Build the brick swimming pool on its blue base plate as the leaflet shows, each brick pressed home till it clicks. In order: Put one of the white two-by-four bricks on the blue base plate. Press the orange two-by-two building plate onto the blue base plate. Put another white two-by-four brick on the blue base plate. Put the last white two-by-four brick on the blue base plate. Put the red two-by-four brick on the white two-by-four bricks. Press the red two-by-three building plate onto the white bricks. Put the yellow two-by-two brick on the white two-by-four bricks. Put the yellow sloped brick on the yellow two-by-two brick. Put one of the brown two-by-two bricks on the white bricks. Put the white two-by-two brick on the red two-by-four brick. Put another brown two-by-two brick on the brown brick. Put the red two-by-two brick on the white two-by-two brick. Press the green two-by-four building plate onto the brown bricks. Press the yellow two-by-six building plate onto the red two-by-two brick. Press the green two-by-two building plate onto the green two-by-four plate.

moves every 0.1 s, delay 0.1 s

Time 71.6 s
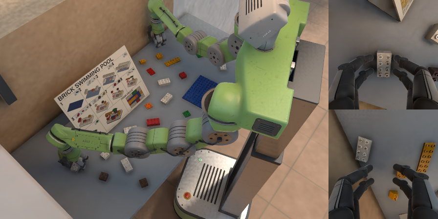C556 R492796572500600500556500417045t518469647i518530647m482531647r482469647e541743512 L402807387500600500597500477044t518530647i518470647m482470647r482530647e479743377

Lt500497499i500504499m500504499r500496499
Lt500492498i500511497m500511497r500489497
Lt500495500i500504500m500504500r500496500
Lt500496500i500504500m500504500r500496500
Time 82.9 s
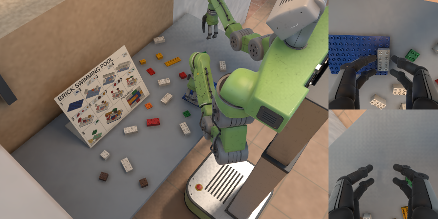C556 R570796590500600500527500404045t518469647i518530647m482531647r482469647e597744518 L541798475500600500444500417033t519525645i518476646m482475645r482525646e553753401

Lm500498501
hold
Li500498501m500499501r500501501
Lt500507502i500492502m500493502r500508502
Lt500522504i500478504m500478504r500522504
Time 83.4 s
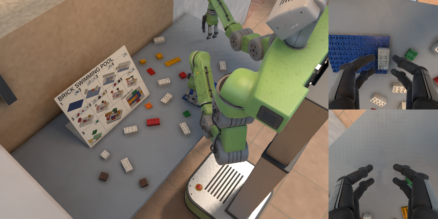C556 R570796590500600500527500404045t518469647i518530647m482531647r482469647e597744518 L541798475500600500444500417041t519529647i518472647m482472647r482528647e553753401

Lt500536502i500463502m500463502r500537502
Lt500535499i500461498m500461498r500539498
Lt500527496i500472496m500473496r500528496
hold
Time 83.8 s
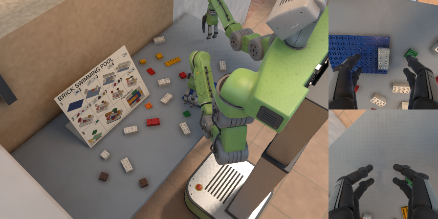C556 R570796590500600500527500404045t518469647i518530647m482531647r482469647e597744518 L541798475500600500444500417122t519569648i518431648m482431648r482569648e553753401

hold
hold
L491496497501498500500t500494500i500502500m500502500r500498500
L479492496501496500500t500487500i500508500m500508500r500492500
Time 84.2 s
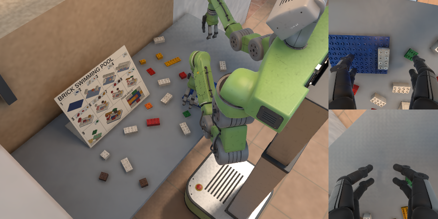C556 R570796590500600500527500404045t518469647i518530647m482531647r482469647e597744518 L540797475500600500445500417126t519573647i518426647m482427647r482573647e553753401

L467490494500494500500t500488500i500512500m500512500r500488500
L457490493500492501500t500490499i500511499m500511499r500489499
L451493493500491501500t500494499i500511499m500510499r500490499
L449497492500491500500t500495500i500511500m500511500r500489500
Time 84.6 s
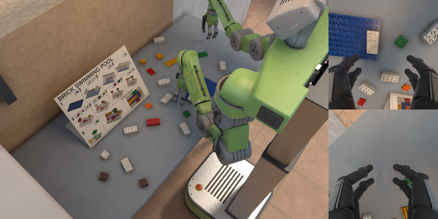C556 R570796589500600500527500404045t518469647i518530647m482531647r482469647e597744518 L522794473500600500455500411102t519559646i518441646m482441647r482559646e548750402

L449500492500491500500t500496500i500512500m500512500r500488500e482501509
L449502492500491501500t500495500i500513499m500513499r500487500e480503511
Re499501501 L449504492500491501500t500493500i500512496m500512495r500488496e479502511
Re500492501 L450506493500490501500t500492500i500513490m500512489r500488490e478501511
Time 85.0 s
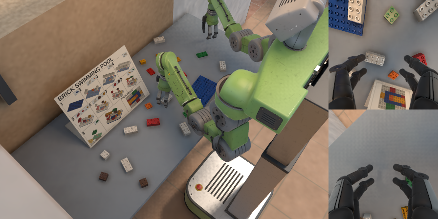C556 R570796590500600500527500404045t518469647i518530647m482531647r482469647e597745518 L499795470501600500468501405081t519553647i518456645m482456645r482545646e539751407

L457508494500492501500t500491500i500513485m500513485r500487485e480502509
L465510494500494502500t500491496i500511488m500511489r500489488
L476510495500495501500t500491492i500510493m500511494r500489493
L485506497501497501500t500491489i500509498m500509498r500490498
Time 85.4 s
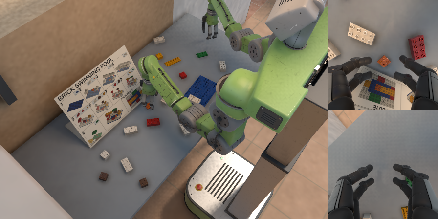C556 R570796590500600500527500404045t518469647i518530647m482531647r482469647e597744518 L483799468501600500478500403054t519541643i518471631m482471631r482530631e532751410

L493503498t500488487i500505499m500506499r500494499
Lt500490492i500505500m500504500r500496500
Lt500492495r500498500
Lt500494499i500502500
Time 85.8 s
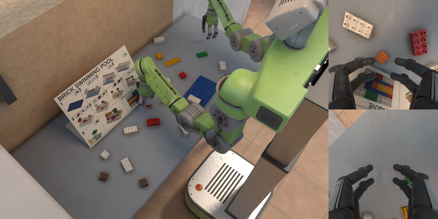C556 R570796590500600500527500404045t518469647i518530647m482531647r482469647e597744518 L481800468500600500478500402035t519528631i518477631m482477631r482523631e531751410

Lt500495500
L500500499t500496500
L500505499501499501500t500497500
L501514499504499502500
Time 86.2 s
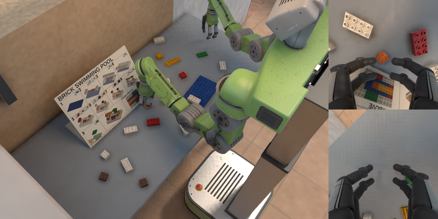C556 R570796590500600500527500404045t518469647i518530647m482531647r482469647e597744518 L481801468500600501479501402029t519523631i518478630m482478631r482522631e531752410

L502519499505500502500
L501518499
L500517499
L500517499
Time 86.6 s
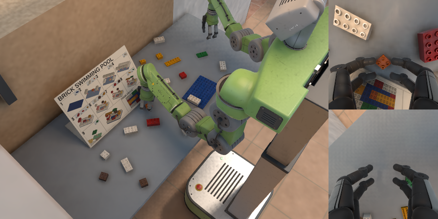C556 R570796589500600500527500404045t518469647i518530647m482531647r482469647e597744518 L482809468498600505479504402028t519522631i518478630m482478631r482522631e533757407

L500514499
L500509499
L500505499
hold
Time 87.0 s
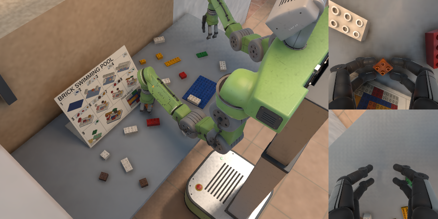C556 R570796589500600500527500404045t518469647i518530647m482531647r482469647e597744518 L482813468498600505479504402027t519521630i518478630m482478631r482522631e533758407

Lt500501501
hold
Lt500496501i500505500m500506500r500495500
Lt500491501i500511500m500511500r500489500
Lt500499500i500503499m500503498r500497499
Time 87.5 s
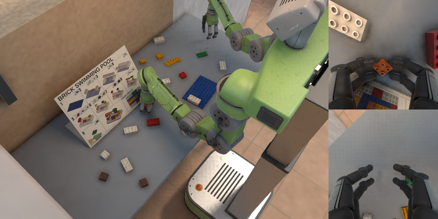C556 R570796589500600500527500404045t518469647i518530647m482531647r482469647e597744518 L481813468498600505479504402020t519518629i518482630m482482631r482518630e533758407

Lt500497499i500507497m500507496r500493497
Lt500494497i500511494m500511493r500489494
Lm500512494
hold
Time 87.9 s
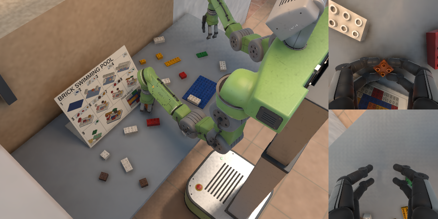C556 R570796589500600500527500404045t518469647i518530647m482531647r482469647e597744518 L481814468498600505479505402013t519515628i518486629m482486629r482514629e533758407

Lm500510495r500490495
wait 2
L501498498
L501493498
L500487499497500499500
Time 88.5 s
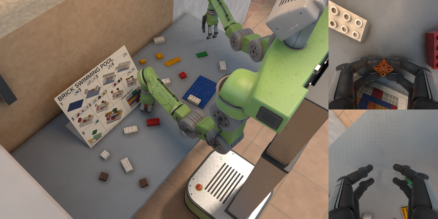C556 R570796590500600500527500404045t518469647i518530647m482531647r482469647e597744518 L482812468498600505479505402012t519515629i518486629m482487629r482514629e534758407

L503482502495499498500
L516478512497497498500
L530477522499494499500
L538479528499492500500
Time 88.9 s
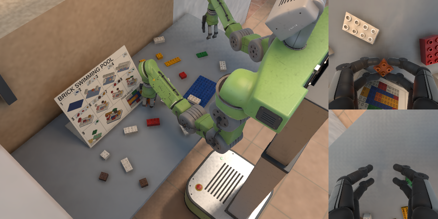C556 R570796590500600500527500404045t518469647i518530647m482531647r482469647e597744518 L488804474500600501484500401012t519515629i518486629m482487629r482514629e534752411

L542484530500492500500
L543490532500492500500
L544495531500492499500e511493518
L547497526501492499500e513497514
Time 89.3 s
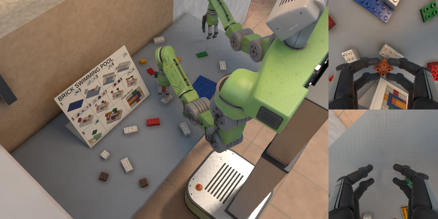C556 R570796590500600500527500404045t518469647i518530647m482531647r482469647e597744518 L507799488499600500496499400012t519515629i518486629m482487629r482514629e539748418

L550499519501491499500e516499508
L553501512501491499500
L555503506500492500500
L554508502500492500500
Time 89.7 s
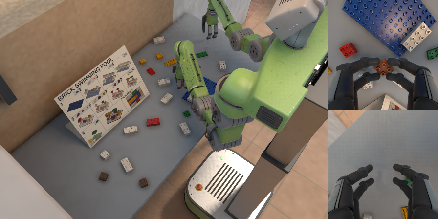C556 R570796590500600500527500404045t518469647i518530647m482531647r482469647e597744518 L531800494499600500510500400012t519515629i518486629m482487629r482514629e548748419

L551513502501492499500
L544516501501493499500
L536516500500495499500
L525512500500496499500
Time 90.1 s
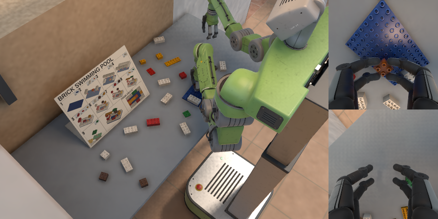C556 R570796590500600500527500404045t518469647i518530647m482531647r482469647e597744518 L550806495499600500520500402012t519515629i518486629m482487629r482514629e555750418

L516508500t500494496
L508504500
hold
hold
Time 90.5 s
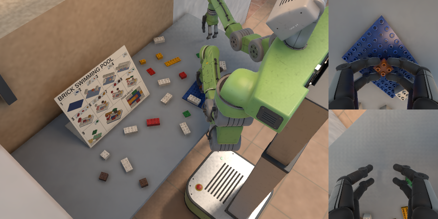C556 R570796590500600500527500404045t518469647i518530647m482531647r482469647e597744518 L555809495500600500522500402012t519514629i518486629m482487629r482514629e556750418

hold
L499503498
L499506497
hold
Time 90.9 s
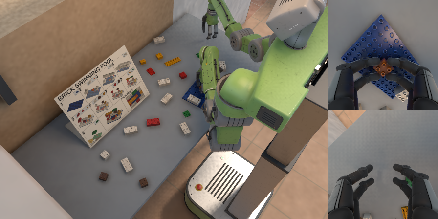C556 R570796590500600500527500404045t518469647i518530647m482531647r482469647e597744518 L555810495500600500522500402012t519514629i518486629m482487629r482514629e556751418

hold
L500499499
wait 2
L501499499
Lm500509496
hold
L500499499500499500500
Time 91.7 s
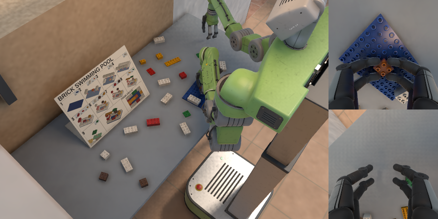C556 R570796590500600500527500404045t518469647i518530647m482531647r482469647e597744518 L555810495500600500522500402012t519514629i518486629m482487629r482514629e556751417

hold
hold
L501500499501501501500
L501501498502501502500
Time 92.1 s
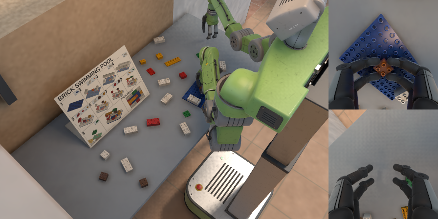C556 R570796590500600500527500404045t518469647i518530647m482531647r482469647e597744518 L555810495500600500523500403012t519514629i518486629m482487629r482514629e556751417

L500502498
Lt500495497i500508496m500507497r500492496
L500501499t500498499i500503499m500502499r500497499
Lt500501500i500499500m500499500r500501500
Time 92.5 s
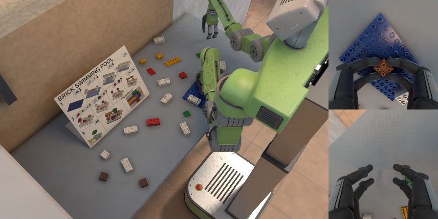C556 R570796589500600500527500404045t518469647i518530647m482531647r482469647e597744518 L555811495498600502522502402012t519514629i518486629m482487629r482514629e556752417

Lt500502500
Lt500503500i500497500m500497500r500503500
Lt500503500i500497500m500497500r500503500
Lt500504500i500495500m500496500r500505500
Li500496501r500504501
Lt500503501i500496501
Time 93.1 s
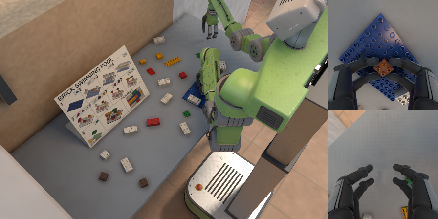C556 R570796590500600500527500404045t518469647i518530647m482531647r482469647e597744518 L555811495498600502522502402021t519519628i518482629m482482629r482518629e556752417

Lr500502501
Lt500500501i500497501r500502501
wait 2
L500496499i500500501
L500493499
L500490499m500499500
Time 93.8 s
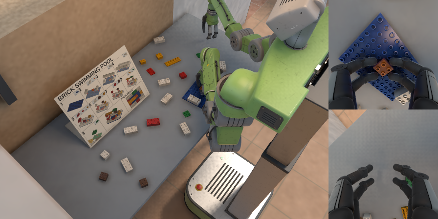C556 R570796590500600500527500404045t518469647i518530647m482531647r482469647e597744518 L555810495498600501522502402024t519520629i518480630m482482629r482520630e556751417

L500491498t499498502i500502501m500501502r500498501
L496494497t499495502i500504501m500503502r500496501
L492497497t500496501i500505500m500504501
L490500497t500501500i500501500m500501500r500499500
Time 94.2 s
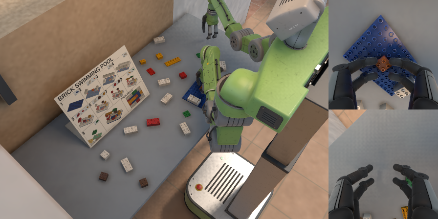C556 R570796590500600500527500404045t518469647i518530647m482531647r482469647e597744518 L554807495498600502522502402018t518517631i518482631m482483631r482518631e556751416

L491501496t500497498i500507497m500507497r500493497
L494502497t500499500i500502500m500502500r500498500
L498502498t500498499i500505498m500505498r500495498
L500503499t500494497i500510495m500510495r500490495
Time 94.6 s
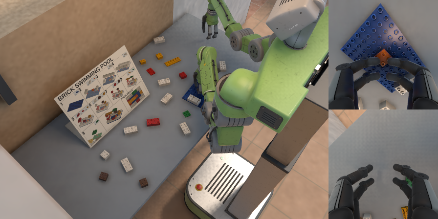C556 R570796590500600500527500404045t518469647i518530647m482531647r482469647e597744518 L550808494498600501522502402012t518515630i518487630m482487630r482513630e555751416

L501504499t500499501i500499501m500498501r500501501
L500505499m500496502
L500505499t500504504
L500507499i500494503
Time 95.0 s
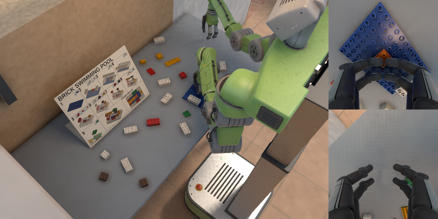C556 R570796589500600500527500404045t518469647i518530647m482531647r482469647e597744518 L550809494498600502522502402005t518511629i518491628m482488630r482512630e555751416

L500508498t500504504i500493504
L500508498t500504504
Lt500505505i500494504
Li500493504
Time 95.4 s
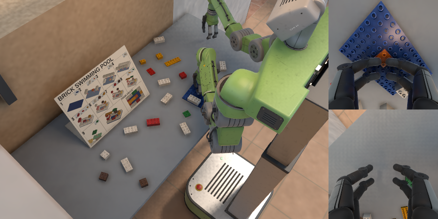C556 R570796589500600500527500404045t518469647i518530647m482531647r482469647e597744518 L550810494499600502522503402008t518512628i518488629m482486630r482514631e555752416

Lt500506506i500493505
Li500493505
Lt500506506i500493505
L500507497t500506506i500493505
L500502498
L500496498t501507506
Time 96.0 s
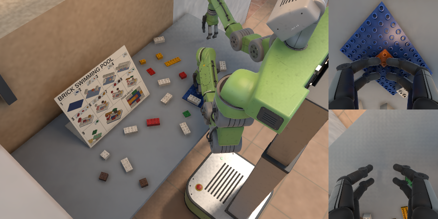C556 R570796589500600500527500404045t518469647i518530647m482531647r482469647e597744518 L550809494499600502522502402011t518513630i518486630m482486630r482514631e555751416

L500491498
L500488498i500498501
L501483498t500498498i500504498
L501480498t499495496i500505497
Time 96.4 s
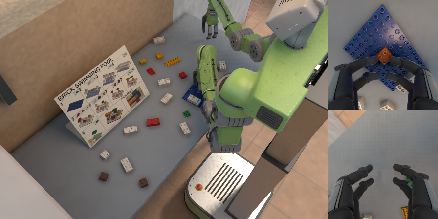C556 R570796590500600500527500404045t518469647i518530647m482531647r482469647e597744518 L550805494498600502522502402023t519520635i518481634m482486630r482514631e555749416

L500478499t499495496i500505497
L500479499e499493505
L500487499e500497504
L500495499
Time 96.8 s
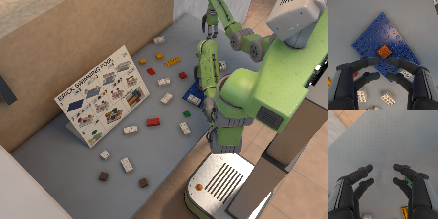C556 R570796590500600500527500404045t518469647i518530647m482531647r482469647e597744518 L550796494498600502522502402013t518515631i518486631m482486630r482514631e555747417

hold
hold
hold
Lt500506506i500493506m500493506r500507506
Lt500523515i500475516m500475516r500525516
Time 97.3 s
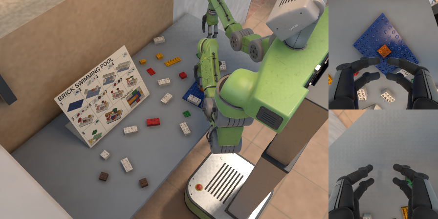C556 R570796590500600500527500404045t518469647i518530647m482531647r482469647e597744518 L550796494498600502522502402014t518515632i518485632m482485632r482515632e555746417

Lt500544517i500459517m500459517r500541517
Lt500550509i500452510m500452510r500548510
Lt500536501
Lt500519498i500478498m500477498r500522498
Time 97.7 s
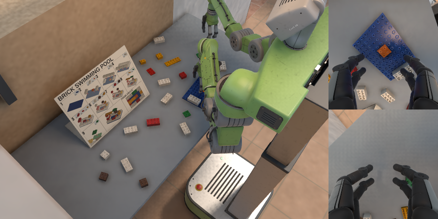C556 R570796590500600500527500404045t518469647i518530647m482531647r482469647e597744518 L550796494498600501522502402115t518567648i518436649m482437648r482564649e555746417

Li500490498
hold
L498499498t500495499i500501499m500503499r500498499
L490498493499503499500t500488500i500508500m500509500r500491500
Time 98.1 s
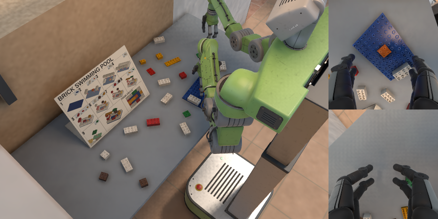C556 R570796590500600500527500404045t518469647i518530647m482531647r482469647e597744518 L550796494498600501522502402126t518573647i518427647m482427647r482573647e555746417

L479495486498506498500t500488500i500511500m500511500r500489500
L466493479499509499500t500490500i500511500m500511500r500489500
L456492473500512500500t500494499i500510499m500511499r500489499
L451493470500514500500t500495499i500510499m500511499r500489499
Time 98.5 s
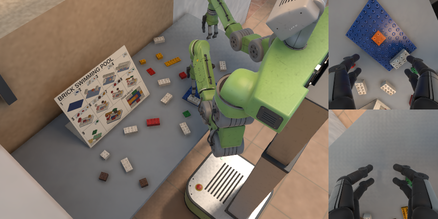C556 R570796590500600500527500404045t518469647i518530647m482531647r482469647e597744518 L536793486500600500508500400102t518559647i518441647m482441647r482559647e550747411

L449494469499514500500t500496500i500510500m500511500r500489500
Re500498501 L448495469499514500500t500494500i500512500m500513500r500488500e487506490
L448496470500515501500t500493500i500512500m500513500r500487500
L448497469500515501500t500492500i500512500m500512500r500488500
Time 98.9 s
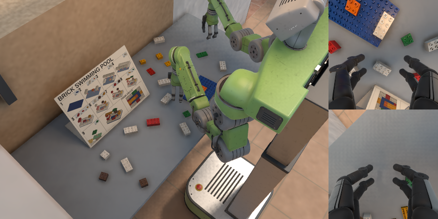C556 R570796590500600500527500404045t518469647i518530647m482531647r482469647e597744518 L513791473501600501486501401082t518552647i518454647m482456646r482545647e545749405

L449498467499515501500t500492500i500512500m500512500r500488500
L451499464499515501500t500491500i500512500m500510500r500490500e487500492
L454500460499515501500t500491500i500505500m500505500r500495500e489498489
L459500456500515501500t500490500i500505500m500504500r500496500e491499487
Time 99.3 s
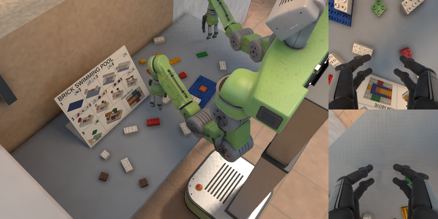C556 R570796590500600500527500404045t518469647i518530647m482531647r482469647e597743518 L492791458501600500464500407059t518541647i518467647m482467646r482533647e539749401

Re499500501 L463500452500515501500i500501500m500501500r500499500e494500485
L468500448499515501500t500492499i500516497m500515497r500485497e497501484
L474500445499515501500t500498500i500502500m500501500r500499500e500502483
L478501443499515500500t500497500i500503500m500503500r500497500e502502483
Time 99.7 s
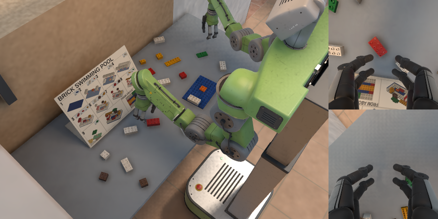C556 R570796589500600500527500404045t518469647i518530647m482531647r482469647e597744518 L477791436500600501443501418041t518532646i518475645m482475645r482525645e538750393

L480502442499515500500i500494501m500494501r500506501e502502484
L481503441499515501500e500504486
L481504442499514501500t500499500e498503487
L482506442499514500500e496503489
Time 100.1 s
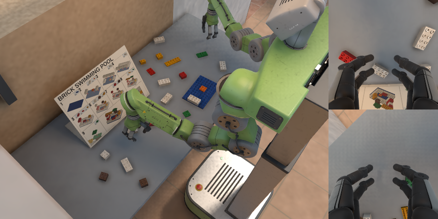C556 R570796589500600500527500404045t518470647i518530647m482531647r482469647e597744518 L468792411500600501426501432045t518531646i518470646m482470646r482530646e539751387

L482506443499514500500
L484507450499512501500
L486506459499510501500
L490505470499508501500
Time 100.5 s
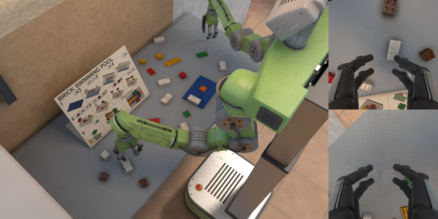C556 R570796589500600500527500404045t518469647i518530647m482531647r482469647e597744518 L461795389501600501415501447045t518531646i518470646m482470646r482530646e535753382

L493503480499505501500
L497501490
hold
L500500499500500500500
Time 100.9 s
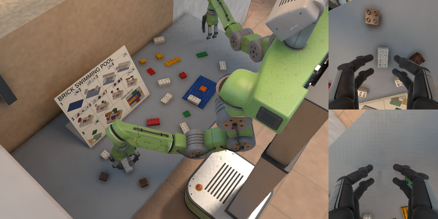C556 R570796589500600500527500404045t518469647i518530647m482531647r482469647e597744518 L459796384500600500413500451045t518531646i518470646m482470646r482530646e534754381

hold
hold
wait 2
L501500500
hold
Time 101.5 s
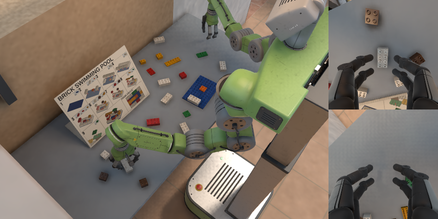C556 R570796589500600500527500404045t518469647i518530647m482531647r482469647e597744518 L459796384500600500413500451045t518531646i518470646m482470646r482530646e533754381

L501499500
L501499500
hold
hold
L501509499
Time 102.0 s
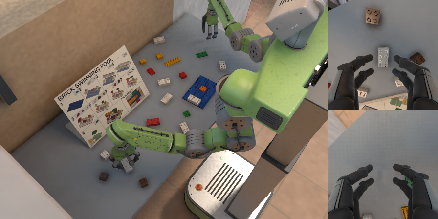C556 R570796589500600500527500404045t518469647i518530647m482531647r482469647e597744518 L459796384500600500413500451045t518531646i518470646m482470646r482530646e534754381

L500519500
L500522500
L500519499
L501514499
